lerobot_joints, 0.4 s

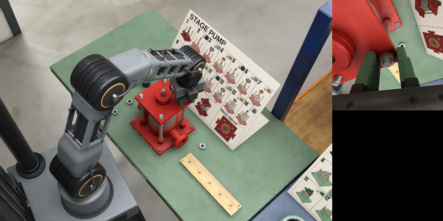R joints -15 15 111 1 53 111, 458 107 195, 0 1 -100, 99 -11 0, 29. Torso joints 498. Base. Camera 45 -479 1254, 27 46 -85, 88 -48 2
{"j1.pos": -14.8, "j2.pos": 15.5, "j3.pos": 110.9, "j4.pos": 0.6, "j5.pos": 53.2, "j6.pos": 110.6, "grip.pos": 31, "t1.pos": 497.6, "forward.pos": 0.0, "left.pos": 0.0, "turn_left.pos": 0.0}

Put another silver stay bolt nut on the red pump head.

{"j1.pos": -10.7, "j2.pos": 13.3, "j3.pos": 108.7, "j4.pos": 0.8, "j5.pos": 57.8, "j6.pos": 84.3, "grip.pos": 31, "t1.pos": 497.6, "forward.pos": 0.0, "left.pos": 0.0, "turn_left.pos": 0.0}
